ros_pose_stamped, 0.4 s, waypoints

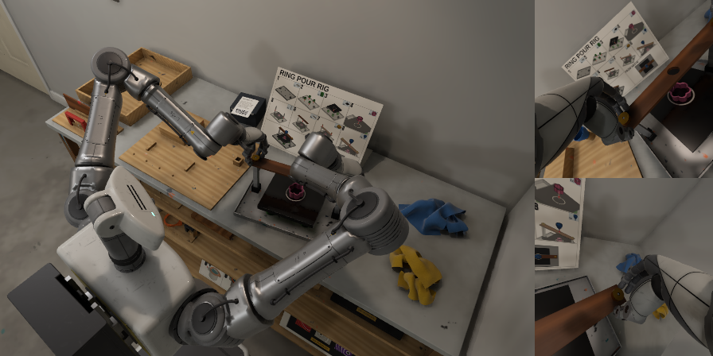R 665 -196 1040, 0 0 -100, 77 -64 0, 34, tips 14 25 134, 26 76 135, 7 75 135, -11 43 71. L 582 93 1041, 0 -1 -100, -100 -1 0, 34, tips 15 -26 134, 25 -77 135, 6 -76 136, -11 -43 70. Base. Camera -76 -501 2002, 49 41 -77, 63 -77 0
right_pose: {position: {x: 0.6652, y: -0.1958, z: 1.0402}, orientation: {x: 0.906, y: 0.423, z: -0.001, w: 0.000}}
right_gripper: {position: 0.0340}
right_thumb: {thumb_x: 0.0144, thumb_y: 0.0253, thumb_z: 0.1340}
right_index: {index_x: 0.0257, index_y: 0.0757, index_z: 0.1353}
right_middle: {middle_x: 0.0065, middle_y: 0.0753, middle_z: 0.1351}
right_ring: {ring_x: -0.0111, ring_y: 0.0433, ring_z: 0.0711}
left_pose: {position: {x: 0.5824, y: 0.0929, z: 1.0409}, orientation: {x: 0.710, y: -0.704, z: 0.001, w: 0.003}}
left_gripper: {position: 0.0343}
left_thumb: {thumb_x: 0.0146, thumb_y: -0.0262, thumb_z: 0.1342}
left_index: {index_x: 0.0253, index_y: -0.0771, index_z: 0.1351}
left_middle: {middle_x: 0.0064, middle_y: -0.0764, middle_z: 0.1357}
left_ring: {ring_x: -0.0108, ring_y: -0.0431, ring_z: 0.0705}
base: {forward: 0.0000, left: 0.0000, turn_left: 0.000}

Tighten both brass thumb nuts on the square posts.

right_pose: {position: {x: 0.6658, y: -0.1954, z: 1.0400}, orientation: {x: 0.906, y: 0.424, z: -0.001, w: -0.001}}
right_gripper: {position: 0.0341}
right_thumb: {thumb_x: 0.0144, thumb_y: 0.0251, thumb_z: 0.1339}
right_index: {index_x: 0.0254, index_y: 0.0755, index_z: 0.1353}
right_middle: {middle_x: 0.0065, middle_y: 0.0754, middle_z: 0.1350}
right_ring: {ring_x: -0.0111, ring_y: 0.0432, ring_z: 0.0708}
left_pose: {position: {x: 0.5830, y: 0.0920, z: 1.0408}, orientation: {x: 0.886, y: -0.464, z: -0.001, w: 0.000}}
left_gripper: {position: 0.0341}
left_thumb: {thumb_x: 0.0145, thumb_y: -0.0255, thumb_z: 0.1337}
left_index: {index_x: 0.0252, index_y: -0.0753, index_z: 0.1352}
left_middle: {middle_x: 0.0064, middle_y: -0.0767, middle_z: 0.1354}
left_ring: {ring_x: -0.0108, ring_y: -0.0432, ring_z: 0.0712}
